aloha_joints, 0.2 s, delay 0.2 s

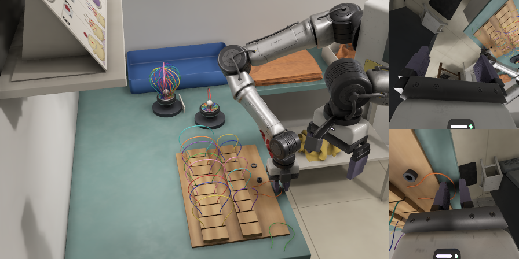R joints 70 35 -115 113 -122 66 30, 375 -140 841, 0 -1 -100, -85 52 -1, 22. L joints 117 28 -104 67 112 -99 38, 620 213 1327, 0 0 -100, 0 -100 0, 94. Torso joints 428. Base. Camera 1278 666 1976, -46 -65 -60, -80 59 -3
[2.047, 0.494, -1.810, 1.171, 1.957, -1.729, 0.659, 1.00, 1.227, 0.615, -2.001, 1.968, -2.124, 1.144, 0.520, 0.24, 0.428, 0.000, 0.000, 0.000]

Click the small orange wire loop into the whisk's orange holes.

[2.047, 0.494, -1.810, 1.171, 1.957, -1.729, 0.659, 1.00, 1.221, 0.613, -2.002, 1.960, -2.129, 1.140, 0.518, 0.00, 0.428, 0.000, 0.000, 0.000]
